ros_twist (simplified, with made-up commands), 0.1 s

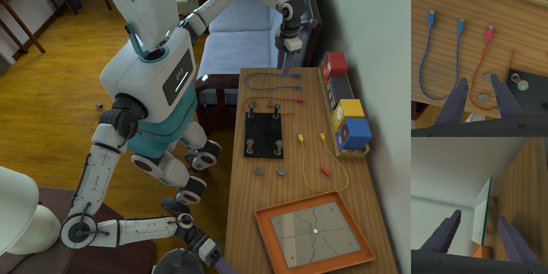R 532 -504 64, 92 -38 -12, -14 -3 -99, 70. L 454 318 177, 1 0 -100, 59 -81 1, 44. Base. Camera 524 -527 861, -31 50 -81, 92 37 -12

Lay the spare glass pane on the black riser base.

right_twist: {linear: {x: 0.001, y: -0.007, z: 0.000}, angular: {x: 0.02, y: -0.03, z: -0.01}}
right_gripper: {position: 0.070}
left_twist: {linear: {x: 0.000, y: 0.000, z: 0.000}, angular: {x: 0.00, y: 0.00, z: 0.00}}
left_gripper: {position: 0.044}
cmd_vel: {linear: {x: 0.000, y: 0.000}, angular: {z: 0.00}}
